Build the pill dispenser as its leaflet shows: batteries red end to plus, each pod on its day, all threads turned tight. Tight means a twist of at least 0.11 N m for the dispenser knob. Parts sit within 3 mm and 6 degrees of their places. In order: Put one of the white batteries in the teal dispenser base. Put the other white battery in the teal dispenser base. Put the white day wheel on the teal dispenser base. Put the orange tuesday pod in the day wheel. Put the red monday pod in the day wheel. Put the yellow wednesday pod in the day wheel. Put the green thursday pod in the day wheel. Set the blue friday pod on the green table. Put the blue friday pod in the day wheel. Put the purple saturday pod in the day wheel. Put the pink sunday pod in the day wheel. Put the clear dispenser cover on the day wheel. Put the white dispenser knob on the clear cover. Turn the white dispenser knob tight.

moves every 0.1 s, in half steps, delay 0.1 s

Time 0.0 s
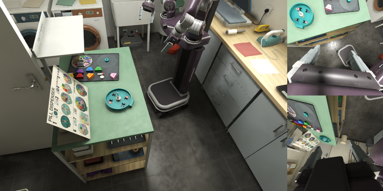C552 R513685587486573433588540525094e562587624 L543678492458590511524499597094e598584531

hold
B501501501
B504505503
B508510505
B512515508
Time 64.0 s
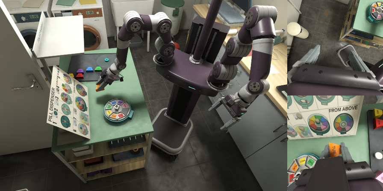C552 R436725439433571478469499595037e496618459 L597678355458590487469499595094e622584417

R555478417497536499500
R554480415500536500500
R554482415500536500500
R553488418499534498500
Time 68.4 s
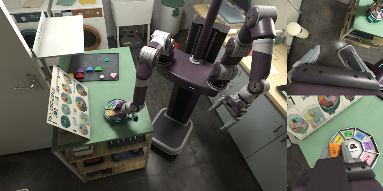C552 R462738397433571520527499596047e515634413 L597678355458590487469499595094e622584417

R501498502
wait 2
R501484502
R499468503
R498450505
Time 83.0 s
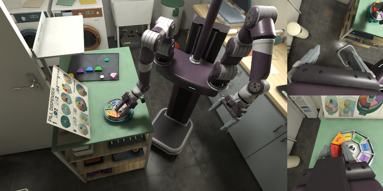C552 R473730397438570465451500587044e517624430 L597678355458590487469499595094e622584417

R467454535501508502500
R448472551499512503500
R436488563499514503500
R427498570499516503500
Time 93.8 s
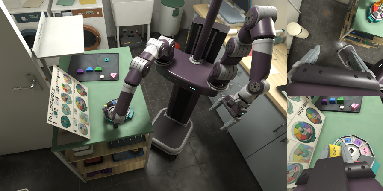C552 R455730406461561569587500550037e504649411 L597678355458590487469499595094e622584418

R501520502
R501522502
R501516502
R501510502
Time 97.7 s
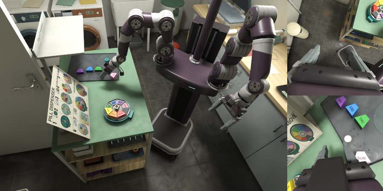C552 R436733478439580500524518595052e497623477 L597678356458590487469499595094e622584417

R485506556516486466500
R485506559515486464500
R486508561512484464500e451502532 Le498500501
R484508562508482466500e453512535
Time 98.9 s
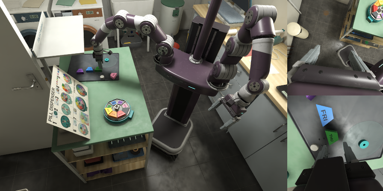C552 R427741511500600500492500600052e476635496 L596678356458590487469499595094e622584417

hold
hold
hold
hold
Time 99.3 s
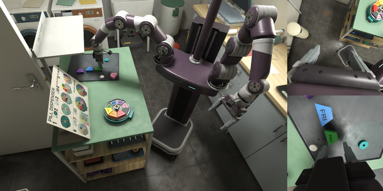C552 R428741511500600500491500600052e476636496 L597678356458590487469499595094e622584417

hold
R504496498
hold
hold
R502498499
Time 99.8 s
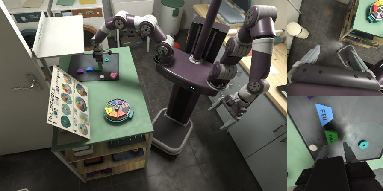C552 R428741511500600501492499600052e476635496 L597678356458590487469499595094e622584417

hold
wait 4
R496498497
R488500495
R476506493498500501500
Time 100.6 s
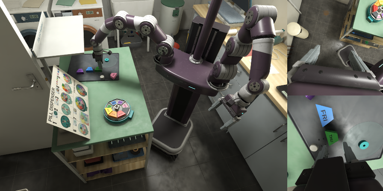C552 R426741510500600501492500600052e475636496 L597678356458590487469499595094e622584417

R470514491
R476524493499498503500
R486530496
R495526498
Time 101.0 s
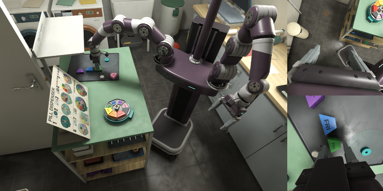C552 R421746509500600500491500600052e473641495 L596678356458590487469499595094e622584417

R500516500
R502506499
hold
hold
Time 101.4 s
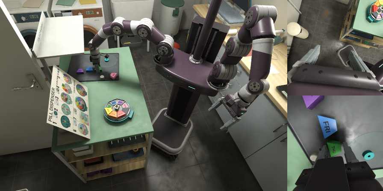C552 R421749509499600500491500600052e472645495 L597678356458590487469499595094e622584417

R503498501500500500460
R503498501500500500460
R502498499500500500460
R502498499500500500490
R502498499500500500490
R503498501500500500490
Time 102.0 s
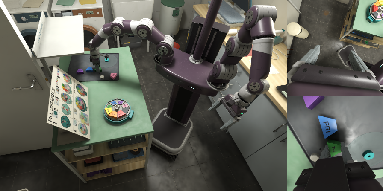C552 R421749509499600500491500600037e472645495 L597678356458590487469499595094e622584417

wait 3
R502498499
hold
hold
R502484499
R506470499500502500500
R520460491500510500500
R538458481498518501500
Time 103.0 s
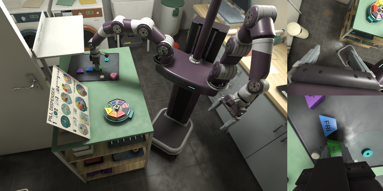C552 R421745509499600500492500600037e472643495 L596678356458590487469499595094e622584417

R555464472497528499500
R567474463499534498500
R571484459499538498500
R570486457499540498500
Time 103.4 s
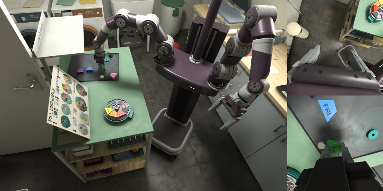C552 R433739502498600500513500599037e478631492 L597678356458590487469499595094e622584417

R569488455499540498500
R568488453499538498500
R563490449499538498500
R561490446499538498500
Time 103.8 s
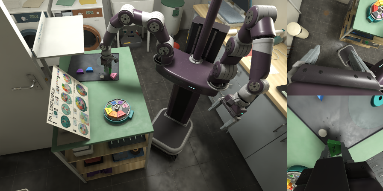C552 R448737491499600500544500590037e486620485 L597678356458590487469499595094e622584417

R558492443497540499500
R556492440497540499500
R553492434497538499500
R548490430497538499500
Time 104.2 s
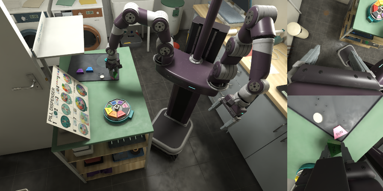C552 R459735479499600500567501574037e492615478 L597678355458590487469499595094e622584417

R543490426497540499500
R536490421497540499500
R529490416499538498500
R521490413497538499500
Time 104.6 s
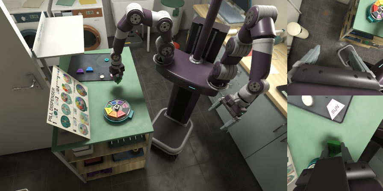C552 R466733465499600500583501555037e496613471 L597678355458590487469499595094e622584417

R512490411497538499500
R503490411497538499500
R496490413497540499500
R489492415497540499500
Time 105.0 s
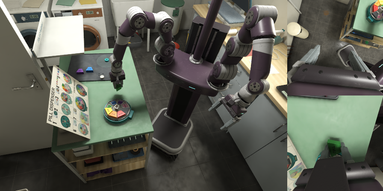C552 R467731446499600501595501530037e498612460 L597678355458590487469499595094e622584417

R482494418497538499500
R477494421496538500500
R473494421496540500500
R469496423498540501500
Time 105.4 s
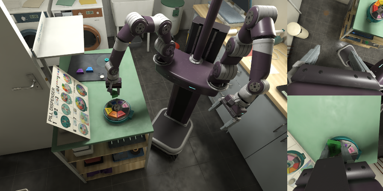C552 R463730430499600500600501502037e498614451 L597678355458590487469499595094e622584417

R468500431498536501500
R469504440498532501500
R477508458498524501500
R486510475498514501500
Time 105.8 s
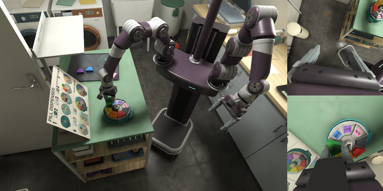C552 R457731416500600500597500477037e495620443 L597678355458590487469499595094e622584417

R494506489
hold
hold
hold
hold
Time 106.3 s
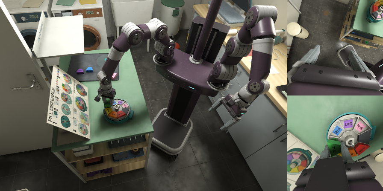C552 R455732414499600499596501474037e493622441 L597678355458590487469499595094e622584417

hold
R501500502
R502500504
hold
hold
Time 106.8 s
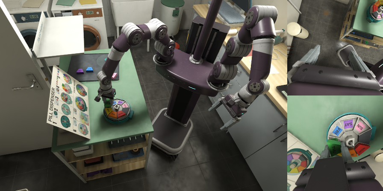C552 R455733414499600499596501474037e493622441 L597678355458590487469499595094e622584417

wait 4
R501506502502502499500
R503516501
R502520499501500497500
R500518500
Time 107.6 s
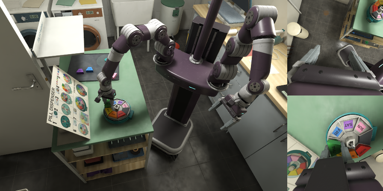C552 R456735414500600500596500473037e493624440 L597678355458590487469499595094e622584417

R501514502500500500500
R501512502
R503512501
R501512502
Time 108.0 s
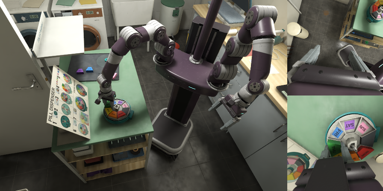C552 R455738414501600501596500473037e491627439 L597678355458590487469499595094e622584417

R501508502
hold
hold
R501498502500500500510
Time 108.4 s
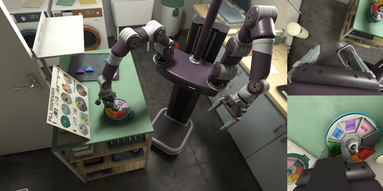C552 R455740414500600501596500473037e491628439 L597678355458590487469499595094e622584417

R501498502500500500507
hold
hold
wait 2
R503484501
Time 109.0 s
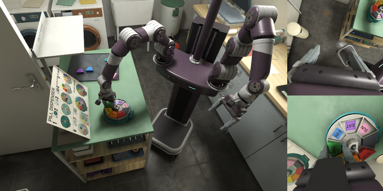C552 R455740414501600501596500473044e491628439 L597678355458590487469499595094e622584417

R501468502
R499450503498498501500
R497444511499494503500
R489456529495484507500
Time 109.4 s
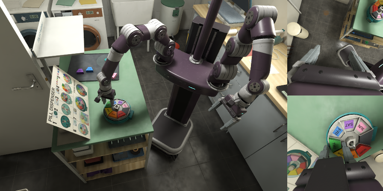C552 R455733414500600500597500474044e493624441 L597678355458590487469499595094e622584417

R479474548493474513500
R472488561494470517500
R470494562495468519500
R470500562497466520500
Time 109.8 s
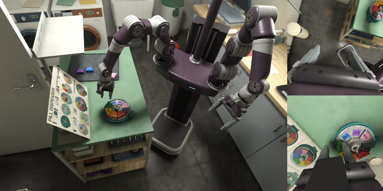C552 R450728424490599494599509492044e495617448 L597678355458590487469499595094e622584417

R470502562500466521500
R469502560503468521500
R472502561505468522500
R472502561508468523500
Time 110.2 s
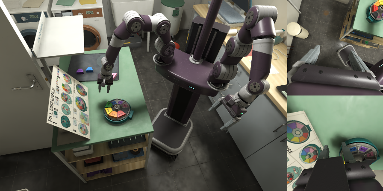C552 R443729438476597490595526519044e494615458 L597678355458590487469499595094e622584417

R472504561508470523500
R472504561511470524500
R472504561513470523500
R472504561514472522500
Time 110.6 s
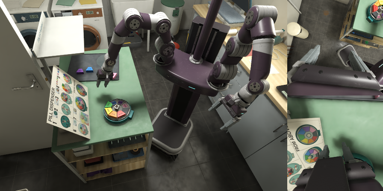C552 R438730449464593490584537539044e493616463 L597678355458590487469499595094e622584417

R470504562517472523500
R470502562520474523500
R472502561522474522508
R473504558522476520500
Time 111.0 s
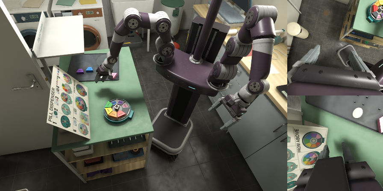C552 R431731463450586493566543562046e492619470 L597678355458590487469499595094e622584417

R474504556524476519500
R474504556524476519500
R474504556527478519500
R474504553529478519500
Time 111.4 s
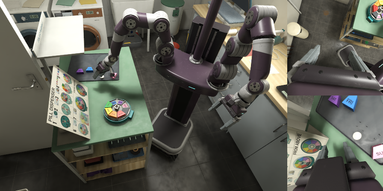C552 R426732473441581497550539577052e490622474 L597678355458590487469499595094e622584417

R476504552529478516500
R474502553529478516500
R475504555530478513500
R473506558527476508500
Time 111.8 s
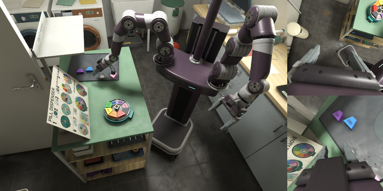C552 R421733484432574503532526591052e488626480 L597678355458590487469499595094e622584417

R472508561524472503500
R469508563522470499500
R469508563521468500500
R473510558517468502500
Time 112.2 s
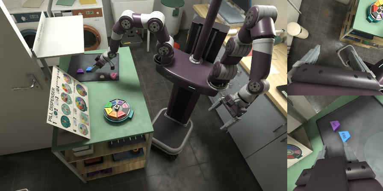C552 R413735499431572500508508599052e484632491 L597678356458590487469499595094e622584417

R477514554514470501500
R484514541510478501500
R490512524507488501500
R496506509
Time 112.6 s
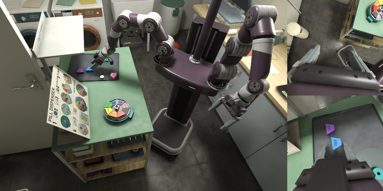C552 R410739507431572494492501600052e482636498 L597678356458590487469499595094e622584417

hold
R502496499500500500500
hold
hold
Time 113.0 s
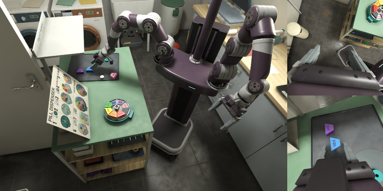C552 R409739508431572494491499600052e481637499 L597678355458590487469499595094e622584417

hold
hold
hold
R504496498
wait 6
R495498498
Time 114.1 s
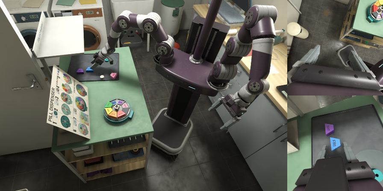C552 R409739507431572494491500600052e482636499 L597678356458590487469499595094e622584417

R487500498
R473506497499500503500
R466512496
R471522498
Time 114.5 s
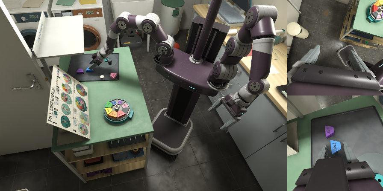C552 R405740507430572494491500600052e480638499 L597678356458590487469499595094e622584417

R483530498
R493526499
R500518500
hold
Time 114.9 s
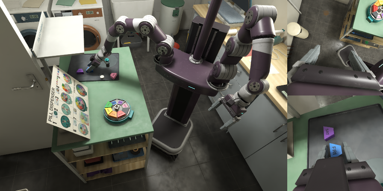C552 R401746507430571494491500600052e477645499 L596678356458590487469499595094e622584417

hold
R502498499
hold
R502498499500500500460
R502498499500500500460
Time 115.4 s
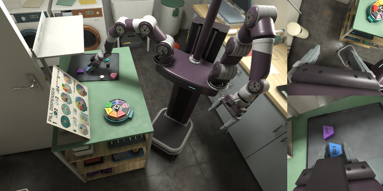C552 R401747507430571494491500600052e476646499 L597678356458590487469499595094e622584417

R502498499501500502460
R503498501501500502490
R503498501500500500490
R502498499500500500490
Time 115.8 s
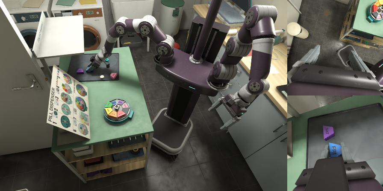C552 R402747507430571494491499600037e477646499 L597678356458590487469499595094e622584417

hold
hold
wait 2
R502484499
R504470498498502501500
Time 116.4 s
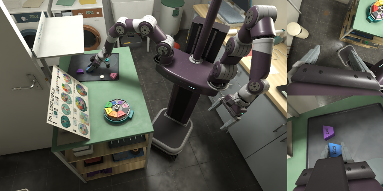C552 R402747507430571494491499600037e477645498 L597678356458590487469499595094e622584417

R508462489498510501500
R514460476500518500500
R524472464500528500500
R528484455500534500500
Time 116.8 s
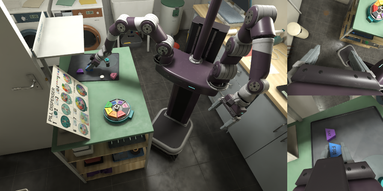C552 R403740505429571498498500600037e479640495 L597678356458590487469499595094e622584417

R530494451500538500500
R532498450499538498500
R532500450499538498500
R532500450502538499500
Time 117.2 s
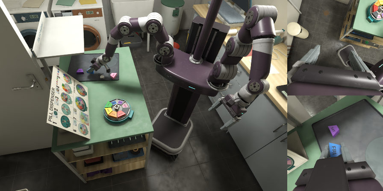C552 R409738495431571516524501597037e483637482 L597678355458590487469499595094e622584417

R534502449502540499500
R534502449500540500500
R534504449500540500500
R534504449500538500500
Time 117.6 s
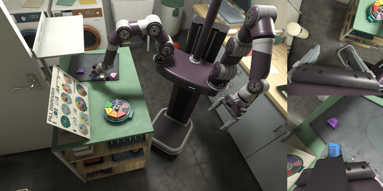C552 R416739483440571537553501585037e481635464 L597678355458590487469499595094e622584417

R533504448500538500500
R533502448500538500500
R533504448500538500500
R534506447500538500500
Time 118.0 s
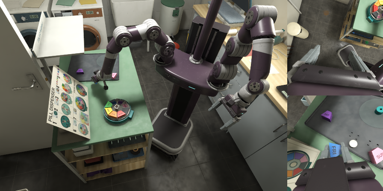C552 R422740473451571550572501570037e480636454 L597678355458590487469499595094e622584417

R537508447500540500500
R536506446498540501500
R534510447498538501500
R532514450500534500500
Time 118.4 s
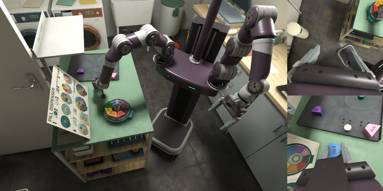C552 R430742460468571563590501544037e481643440 L597678355458590487469499595094e622584417

R525520463499526498500
R517524477499518498500
R509522491
R502514499
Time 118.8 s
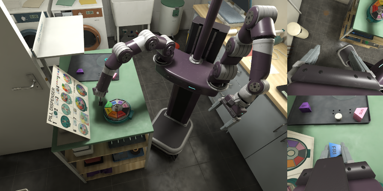C552 R434746453480571567596500529037e481648436 L597678355458590487469499595094e622584417

R501506502499500503500
R501502502
hold
hold
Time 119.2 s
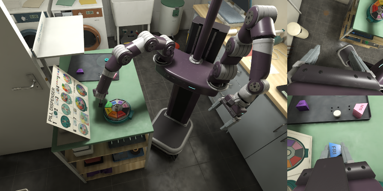C552 R434748452480571567596501527037e480651435 L597678355458590487469499595094e622584417

hold
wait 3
R501500502500500500517
hold
hold
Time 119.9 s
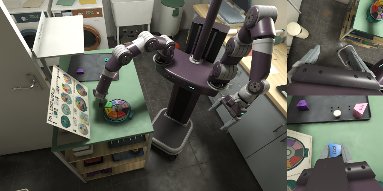C552 R434748452480571567596501528054e480651435 L597678355458590487469499595094e622584417

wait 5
R501498502
hold
hold
R501486502
R503470501
